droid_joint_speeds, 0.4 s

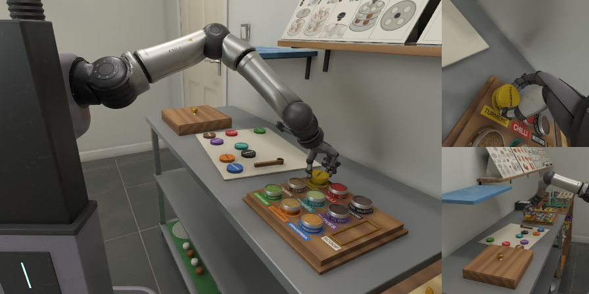R joints 133 55 -85 87 -73 42 89, 76 -696 53, 0 0 -100, 29 -96 0, 47, tips 12 10 104, 20 69 105, 5 68 105, -9 36 47. Torso joints 709. Base. Camera -619 -427 416, 92 1 -38, 1 -100 0

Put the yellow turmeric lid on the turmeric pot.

[0.01, -0.09, -0.07, 0.06, -0.04, 0.05, 0.07, 0.29, -0.003, -0.056, 0.005, 0.002, 0.032, 0.002, 0.000, 0.035, 0.005, 0.000, -0.001, 0.002, 0.000, 0.000, 0.000, 0.000]
